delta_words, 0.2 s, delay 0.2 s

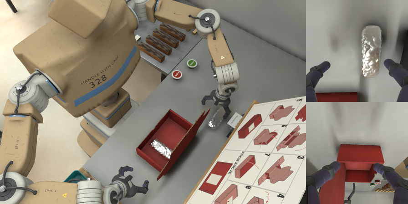R -62 924 176, 35 83 44, -78 0 63, 60, tips 0 -39 146, 0 38 146. L 288 1005 500, -1 100 0, 78 1 -62, 100, tips 0 59 146, 0 -58 147. Base. Camera 1070, 0 88 48, 100 1 0

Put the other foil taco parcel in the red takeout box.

R right 0 tipaway 0 open 1t500500500i500500500 L right 3 down 5 near 2 tipaway 0 open 1t500500500i500500500 B500500500
